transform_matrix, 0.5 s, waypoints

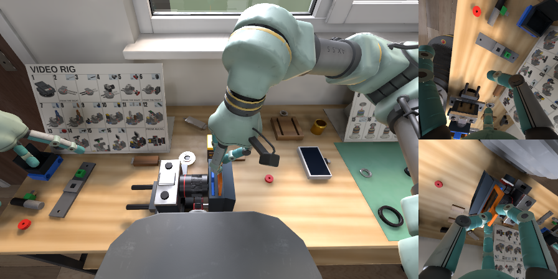R 342 -37 221, -1 13 -99, 5 99 13, 16, tips 0 0 144, 22 12 148, -21 12 148. L 356 399 191, 0 0 -100, 64 77 0, 120, tips 0 6 145, 86 -49 137, -86 -49 138. Base. Head -1 49. Camera 103 1 566, 65 -1 -76, -2 -100 0
right matrix: -0.998 0.055 -0.006 0.342 0.053 0.991 0.126 -0.037 0.013 0.126 -0.992 0.221; gripper: 0.016; thumb: 0.000 0.000 0.144; index: 0.022 0.012 0.148; middle: -0.021 0.012 0.148
left matrix: -0.765 0.643 0.002 0.356 0.643 0.765 0.002 0.399 0.000 0.003 -1.000 0.191; gripper: 0.120; thumb: 0.000 0.006 0.145; index: 0.086 -0.049 0.137; middle: -0.086 -0.049 0.138
base: 0.000 0.000 0.000
head: -0.018 0.860

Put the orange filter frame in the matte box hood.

right matrix: -0.999 0.054 -0.005 0.341 0.053 0.990 0.127 -0.036 0.012 0.126 -0.992 0.167; gripper: 0.002; thumb: 0.000 0.005 0.140; index: 0.005 0.005 0.141; middle: -0.004 0.005 0.141
left matrix: -0.765 0.643 0.001 0.356 0.643 0.765 0.003 0.399 0.001 0.003 -1.000 0.191; index: 0.087 -0.050 0.137
